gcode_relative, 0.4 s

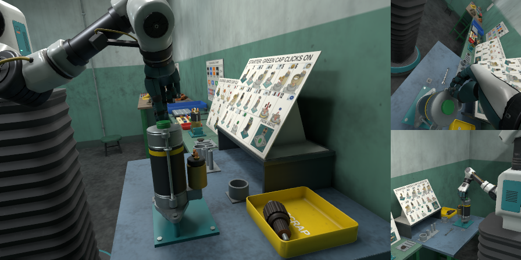R 489 -408 253, 6 -4 -100, 8 100 -3, 3, tips 15 37 125, 24 56 126, 6 55 126, -10 40 66, -22 39 59. Base. Camera 461 -973 361, 18 95 -25, 98 -20 -7

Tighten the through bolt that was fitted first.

G91 G1 X-0.2 Y0.0 Z-0.3 A0.9 B-0.7 C-16.5 S0.0
M100 (thumb) 0.1 2.3 -1.2
M100 (index) 0.0 -1.2 -0.6
M100 (middle) 0.0 -0.8 -1.2
M100 (ring) 0.1 -0.1 -5.0
M100 (little) 1.1 -0.1 -3.4
